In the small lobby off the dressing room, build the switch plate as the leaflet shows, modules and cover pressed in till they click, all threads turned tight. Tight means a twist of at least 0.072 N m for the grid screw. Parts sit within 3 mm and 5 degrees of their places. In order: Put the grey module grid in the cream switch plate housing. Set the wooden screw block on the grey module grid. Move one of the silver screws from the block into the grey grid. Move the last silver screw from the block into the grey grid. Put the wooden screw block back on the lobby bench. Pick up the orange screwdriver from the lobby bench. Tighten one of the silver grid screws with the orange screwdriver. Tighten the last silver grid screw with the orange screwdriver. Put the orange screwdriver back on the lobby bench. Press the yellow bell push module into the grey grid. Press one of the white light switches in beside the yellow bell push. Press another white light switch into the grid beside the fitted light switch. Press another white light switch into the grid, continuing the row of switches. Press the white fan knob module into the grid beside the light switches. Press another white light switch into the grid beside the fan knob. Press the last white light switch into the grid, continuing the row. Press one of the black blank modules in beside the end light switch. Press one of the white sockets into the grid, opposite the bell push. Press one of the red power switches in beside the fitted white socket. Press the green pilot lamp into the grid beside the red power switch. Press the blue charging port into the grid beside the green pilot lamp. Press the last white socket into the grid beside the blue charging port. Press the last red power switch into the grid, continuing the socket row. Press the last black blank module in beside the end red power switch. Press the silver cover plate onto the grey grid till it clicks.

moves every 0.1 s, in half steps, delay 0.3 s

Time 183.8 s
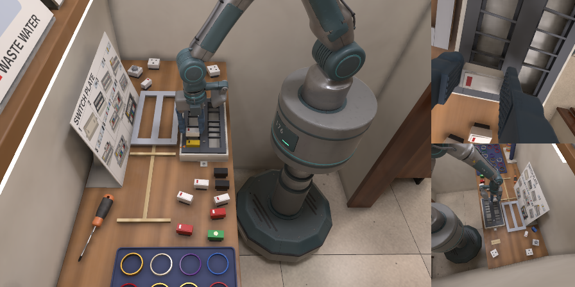C550 R492705432509600500600491502044e543566450

hold
R502506500500500498500
R502514502
R502518502500500498500
R504520500
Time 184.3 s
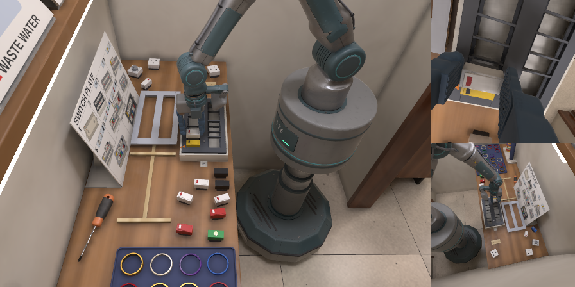C550 R492706432509600500600491502044e542567450

R504520500
R504520500
R502518500
R502520500
hold
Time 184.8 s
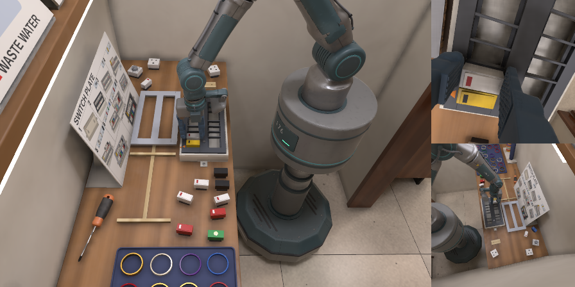C550 R492711432509600500600491502044e539569449

hold
R502506502
R502502502500500498510
R502502502500500498509
hold
hold
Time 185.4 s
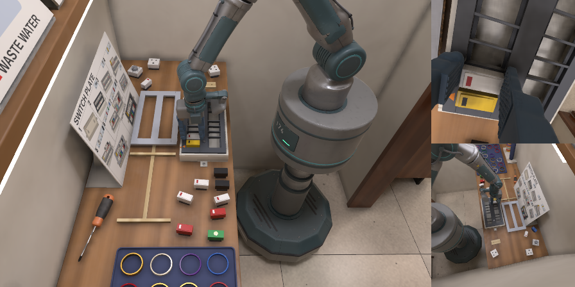C550 R492712432509600500600491502044e538570449

hold
hold
R502500500
hold
hold
R502496500
